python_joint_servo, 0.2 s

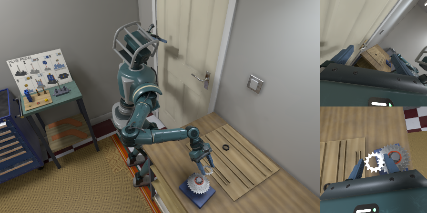R joints 82 123 -85 119 -125 70 71, 248 -665 141, 25 -59 -77, -92 -39 0, 57. L joints 22 49 56 129 -59 89 23, 286 310 409, 60 -80 -7, -71 -57 42, 110. Torso joints 321. Base. Camera -132 -1156 1063, 20 73 -66, 96 -27 -1
right.servo_j([1.428, 2.150, -1.488, 2.072, -2.173, 1.217, 1.232])
right.gripper.move(0.057)
left.servo_j([0.376, 0.863, 0.970, 2.249, -1.022, 1.545, 0.406])
left.gripper.move(0.110)
torso.move(0.321)
base.move(0.000, 0.000, 0.000)

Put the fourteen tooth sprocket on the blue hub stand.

right.servo_j([1.435, 2.244, -1.501, 2.050, -2.148, 1.172, 1.170])
right.gripper.move(0.051)
left.servo_j([0.377, 0.865, 0.969, 2.248, -1.022, 1.544, 0.406])
